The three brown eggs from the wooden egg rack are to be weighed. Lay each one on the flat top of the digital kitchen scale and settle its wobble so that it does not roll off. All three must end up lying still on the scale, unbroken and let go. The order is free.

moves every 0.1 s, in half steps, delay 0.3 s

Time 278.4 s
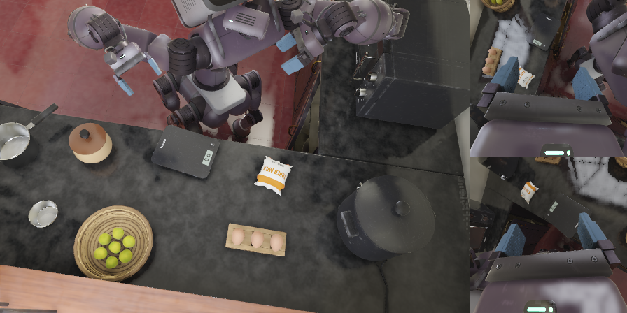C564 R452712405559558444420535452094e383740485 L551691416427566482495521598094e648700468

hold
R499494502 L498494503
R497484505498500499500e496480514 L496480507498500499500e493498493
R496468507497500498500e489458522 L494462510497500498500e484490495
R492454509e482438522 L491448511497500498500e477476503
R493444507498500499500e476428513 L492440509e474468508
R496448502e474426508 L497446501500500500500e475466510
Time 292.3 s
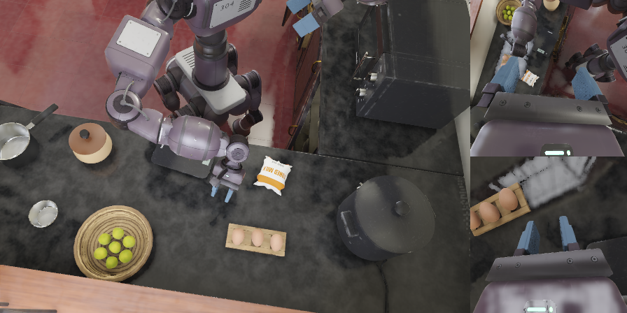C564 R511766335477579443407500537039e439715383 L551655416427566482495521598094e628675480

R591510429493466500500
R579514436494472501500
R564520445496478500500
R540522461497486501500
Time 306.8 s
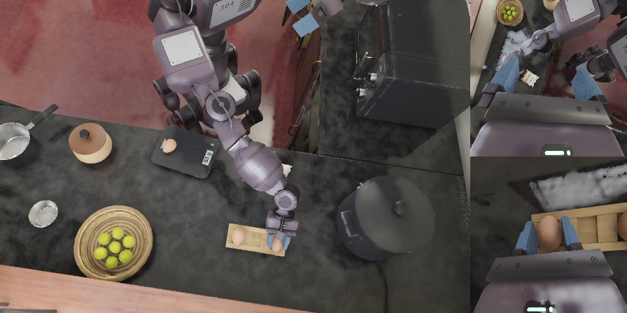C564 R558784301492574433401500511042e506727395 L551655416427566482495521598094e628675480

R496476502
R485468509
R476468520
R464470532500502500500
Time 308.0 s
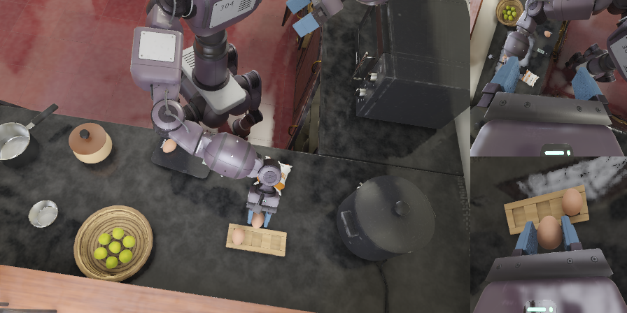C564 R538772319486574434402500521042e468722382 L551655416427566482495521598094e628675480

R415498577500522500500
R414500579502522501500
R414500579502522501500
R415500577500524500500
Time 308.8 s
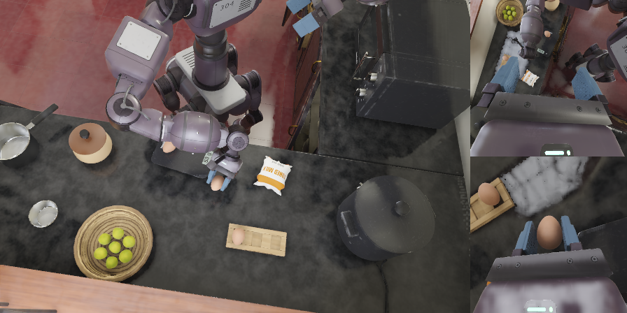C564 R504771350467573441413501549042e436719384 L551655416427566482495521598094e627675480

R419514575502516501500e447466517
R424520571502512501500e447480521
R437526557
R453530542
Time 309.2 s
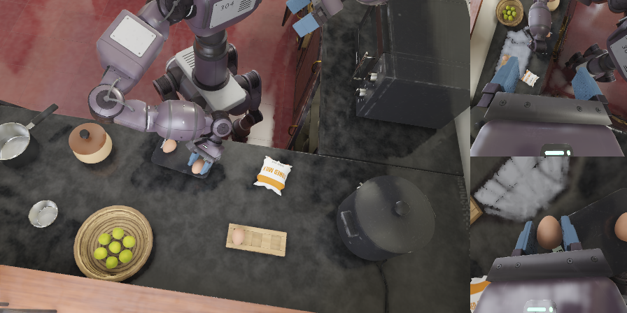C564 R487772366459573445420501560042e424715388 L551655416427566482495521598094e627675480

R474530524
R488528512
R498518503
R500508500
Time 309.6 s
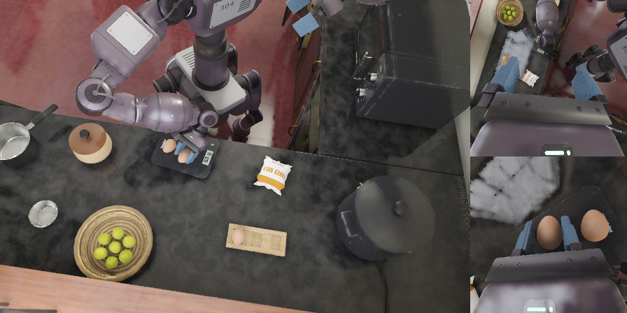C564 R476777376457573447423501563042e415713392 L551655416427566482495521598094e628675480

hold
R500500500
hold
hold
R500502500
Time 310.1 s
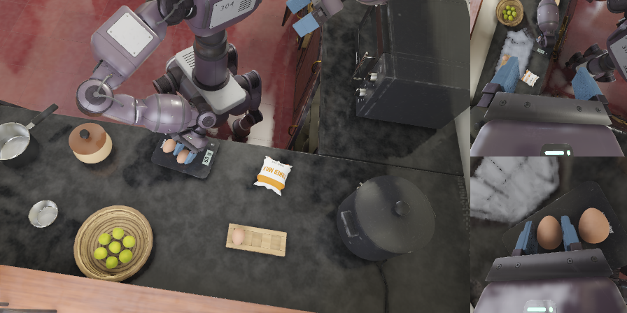C564 R475780377457573447423500563042e415714393 L551655416427566482495521598094e628675480

R500504500
R500506500
R500506500
R500506500
R500500500
hold
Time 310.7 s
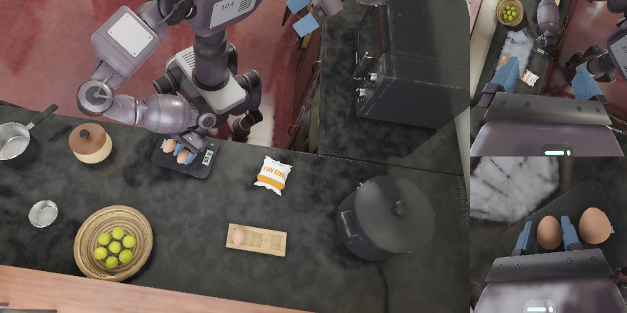C564 R475781377457573447423500563042e415715393 L551655416427566482495521598094e628675480

hold
hold
hold
hold
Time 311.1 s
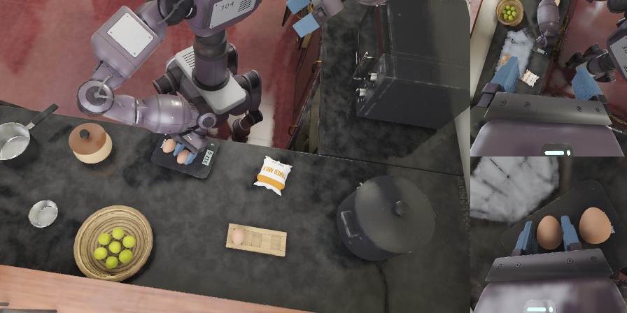C564 R475781377457573447423500563042e415715393 L551655416427566482495521598094e628675480

R500500500500500500518
hold
hold
hold
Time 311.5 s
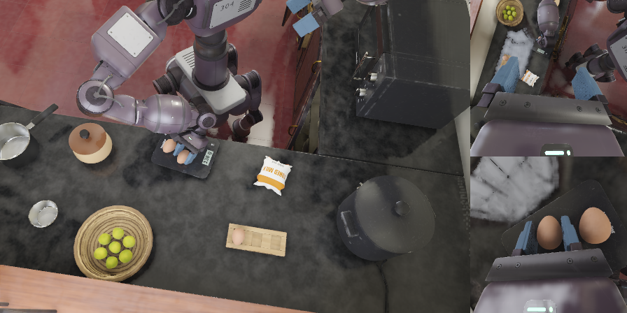C564 R475781377457573447423500563042e415715393 L551655416427566482495521598094e628675480

hold
hold
hold
hold
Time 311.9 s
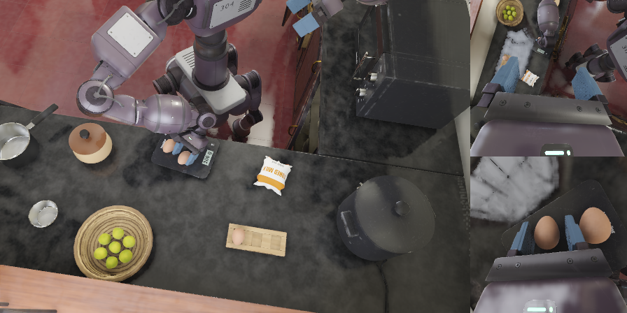C564 R475781377457573447423500563060e415715393 L551655416427566482495521598094e628675480

hold
R503488502
R507472500500500500497
R521454489
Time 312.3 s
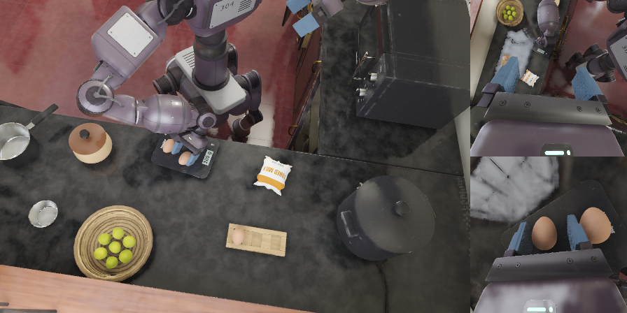C564 R475781377457573447423500563060e415715393 L551655416427566482495521598094e628675480

R532446475
R549446450503496499500
R562456430504490498500
R569470414508484495500
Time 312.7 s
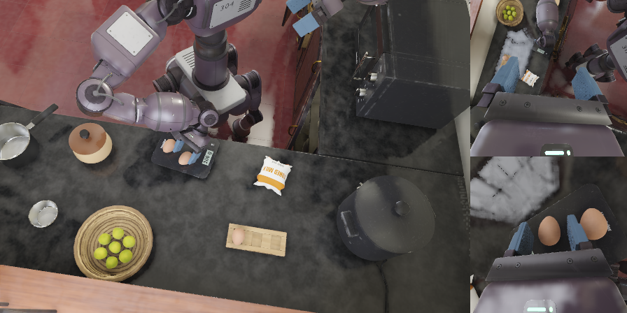C564 R478775376457573447423501563060e415713392 L551655416427566482495521598094e628675480

R571480407509482496500e543494479
R570488405510480495500e546496479
R570492405509478494500e549502481
R569498404510478495497e551508482
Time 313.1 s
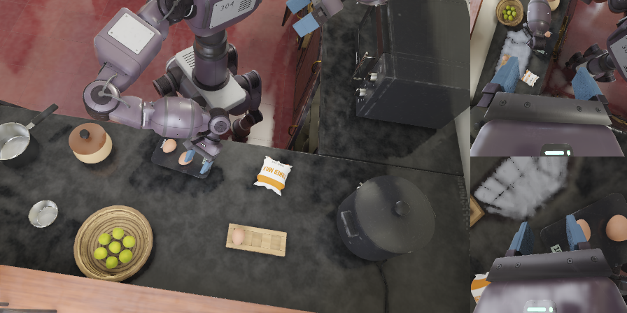C564 R490767361462576447418499557057e422711388 L551655416427566482495521598094e628675480

R570500402509478494500e555508482
R567504403509478494500
R567506403509476496500
R565510402509478496500
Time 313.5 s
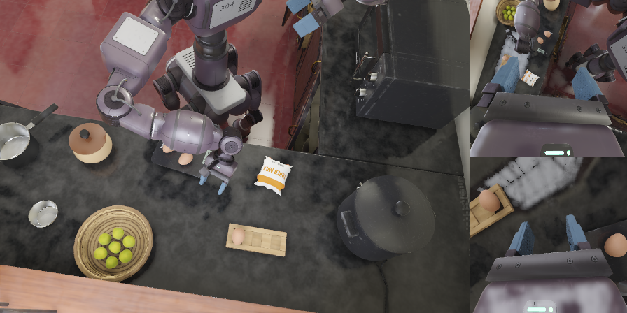C564 R504765342472581448411498545057e432711384 L551655416427566482495521598094e628675480

R563512405508480495500
R555518414505486496500
R544522428502490497500
R528526451501494498500
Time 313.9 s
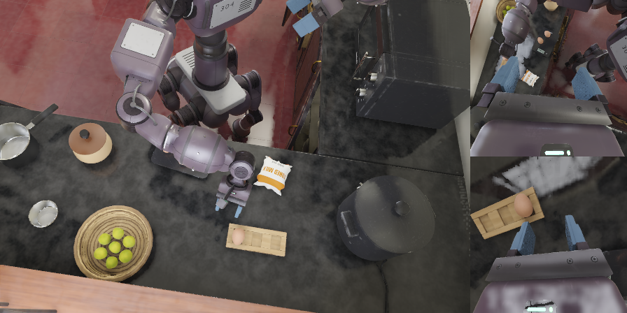C564 R517767323483585451405499531054e445714381 L551655416427566482495521598094e628675480

R512524472
R502516489
R499508497
R500502500
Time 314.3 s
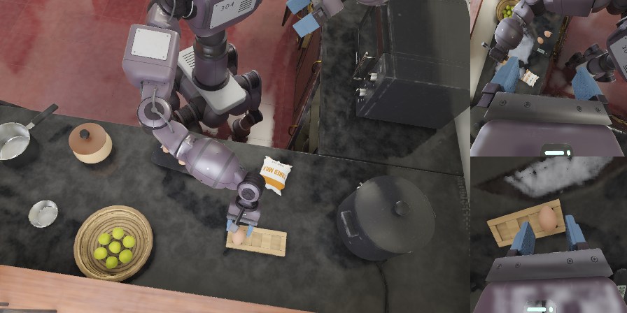C564 R525771310487587452403500525054e460718380 L551655416427566482495521598094e628675480

hold
hold
R501510498
R501520494
R501534491500498500500
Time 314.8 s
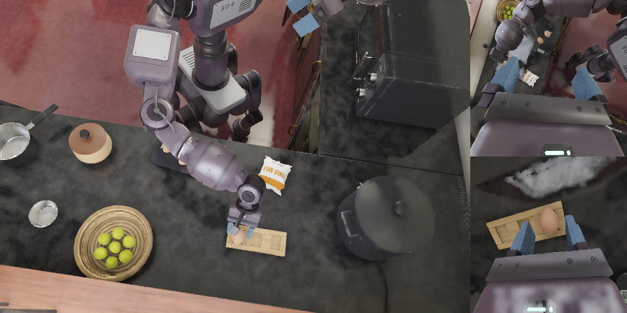C564 R526772309487587452403500525054e461719381 L551655416427566482495521598094e628675480

R500542488
R497542489
R498534492
R497524493
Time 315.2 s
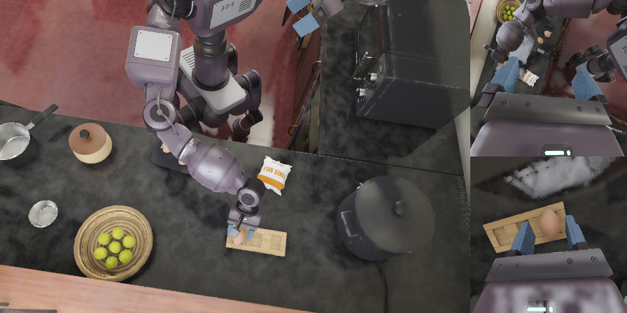C564 R526777308488587452403500524054e463720381 L551655416427566482495521598094e628675480

R499520494500498500486
R499512497
R501506498500500500500
R500502500
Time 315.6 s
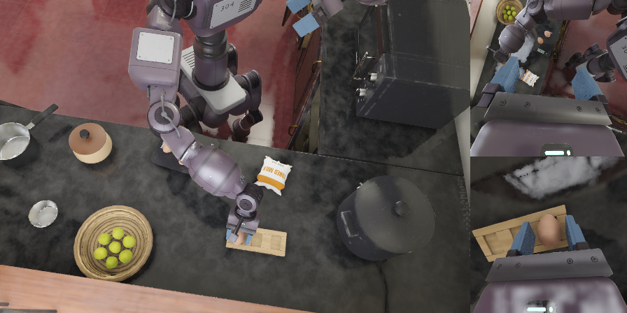C564 R525783306488587451403500524054e465724382 L551655416427566482495521598094e628675480

R500502500500500500497
hold
hold
hold
hold
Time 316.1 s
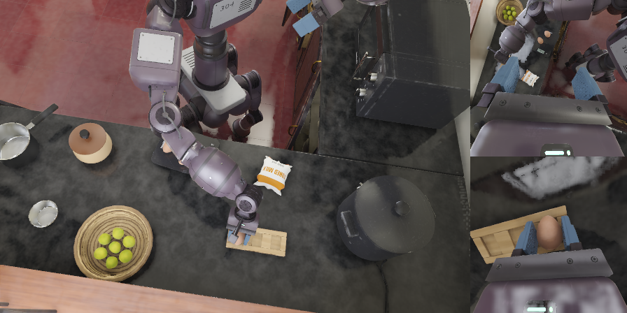C564 R525785306488587451403500524042e466725382 L551655416427566482495521598094e628675480

R500490500
R499476502
R496452507
R490440520500502500500
R478436543500504500500
R466446566500506500500
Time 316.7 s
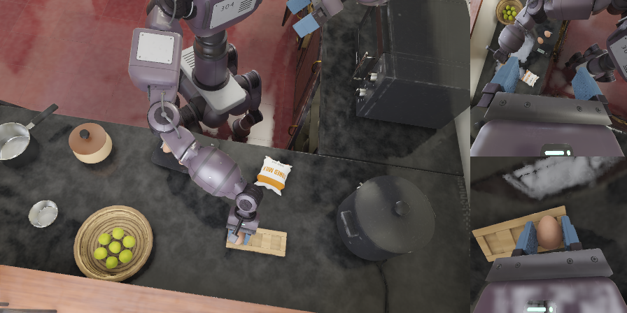C564 R525782306488587451403500524042e465724382 L551655416427566482495521598094e628675480

R456458583500510500500
R451468592500514500500
R449480598500516500500e425474511
R449486598500518500500
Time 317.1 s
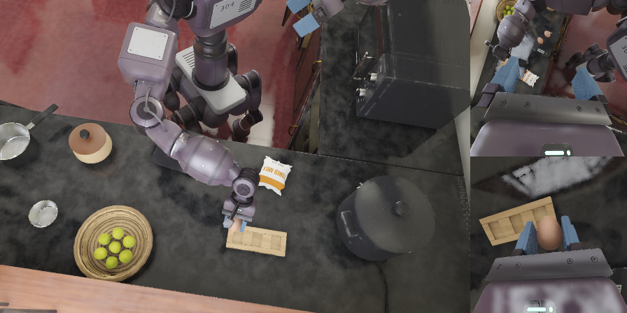C564 R520770316487586451404500527042e454718381 L551655416427566482495521598094e628675480

R448492600502518501500
R447496599502518501500
R447498599502518501500
R448500600500518500500
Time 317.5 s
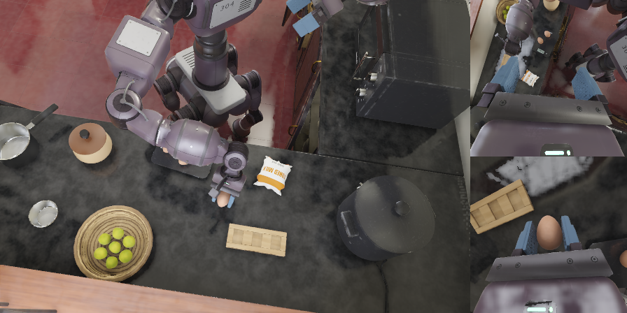C564 R510765335481586452407500537042e439712383 L551655416427566482495521598094e628675480

R448504600500518500500
R448508600500518500500e456488518
R448510600502518501500e462488516
R448514600502518501500e465492516
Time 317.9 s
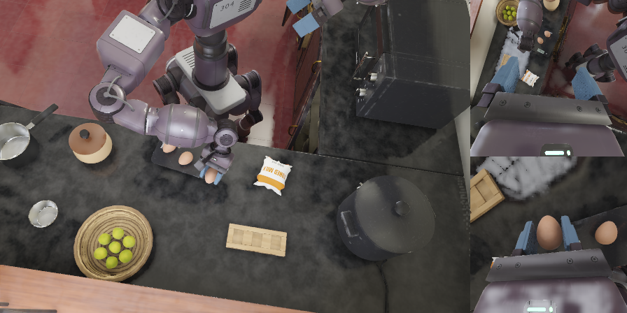C564 R500765355476586455412500548042e427710386 L551655416427566482495521598094e628675480

R448520600502516501500
R450524596500514500500
R453530591500512500500
R459540583502508501500
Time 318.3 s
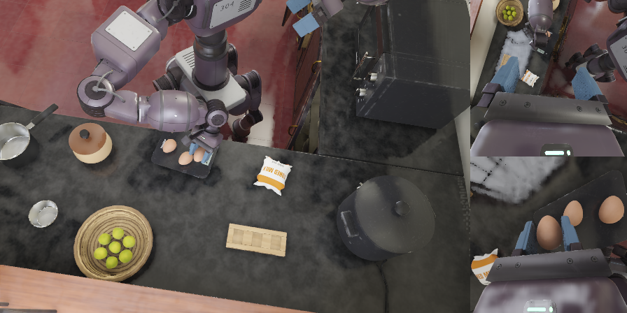C564 R489767375471586458418500558042e419708390 L551655416427566482495521598094e628675480

R471546559502504501500
R482548536
R492540516
R496530507
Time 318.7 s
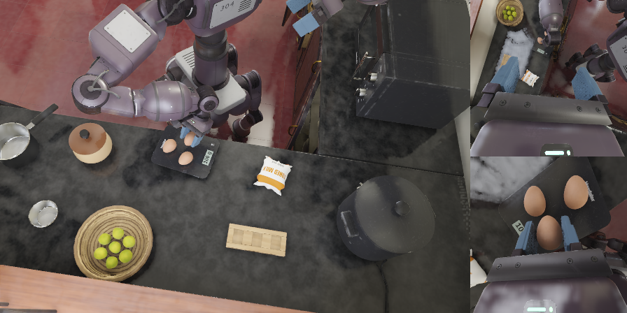C564 R480773392468586460422500563042e413711393 L551655416427566482495521598094e628675480

hold
R500506500
hold
hold
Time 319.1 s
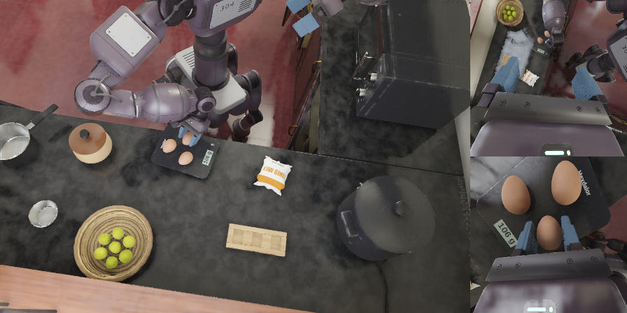C564 R478781395468586460423500563042e413716394 L551655416427566482495521598094e628675480

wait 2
R500504500
hold
R500506500
R500504500
R500506500
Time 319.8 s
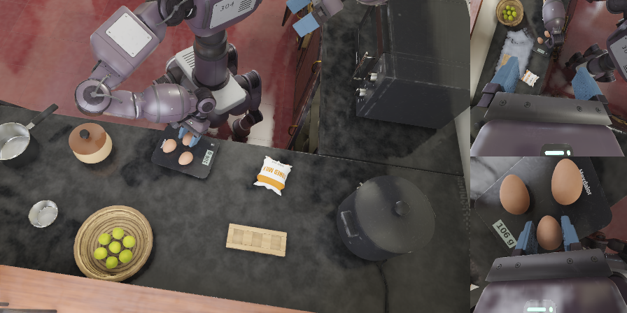C564 R478781395468586460423500563042e413716394 L551655416427566482495521598094e628675480

R500504500
R500500500
hold
hold
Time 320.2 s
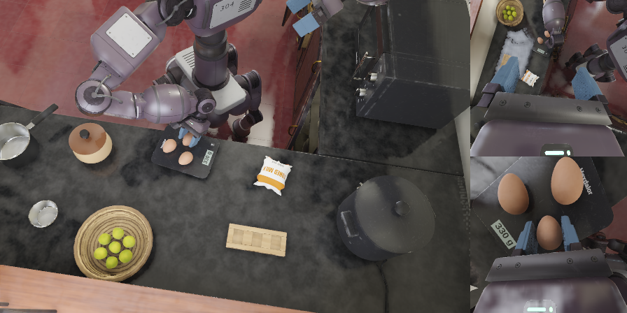C564 R478782395467586460423500563042e413717394 L551655416427566482495521598094e628675480

hold
hold
hold
R500500500500500500518
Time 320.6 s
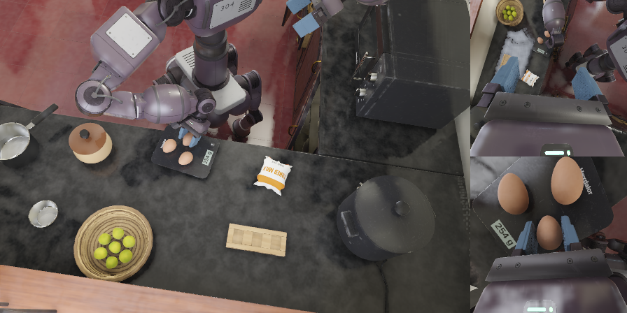C564 R478782395468586460423500563042e413717394 L551655416427566482495521598094e628675480

hold
hold
hold
hold
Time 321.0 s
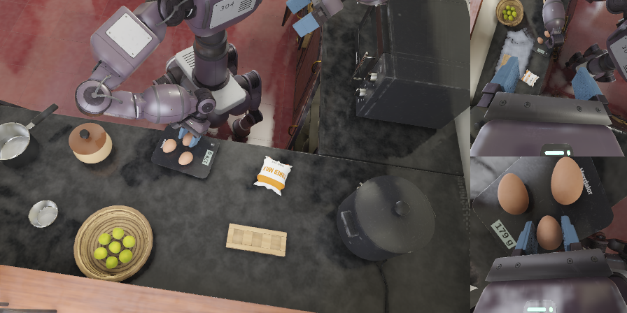C564 R478782395468586460423500563043e413717394 L551655416427566482495521598094e628675480

hold
hold
hold
R503488499
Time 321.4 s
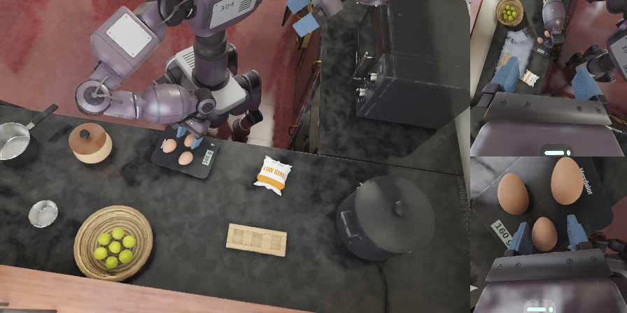C564 R478782395468586460423500563060e413717394 L551655416427566482495521598094e628675480

R508474498
R515454495
R520440491
R525422482
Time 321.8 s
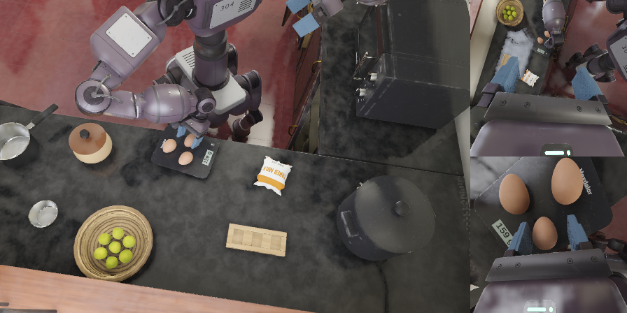C564 R479781395468586460423500563060e413717394 L551655416427566482495521598094e628675480

R529412476
R528416473
R526430473
R518450478e512472491
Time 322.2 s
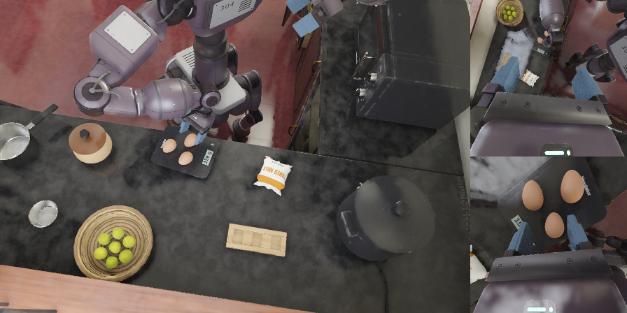C564 R483768393468586460423500563060e415712392 L551655416427566482495521598094e628675480

R512468484
R505484491
hold
hold
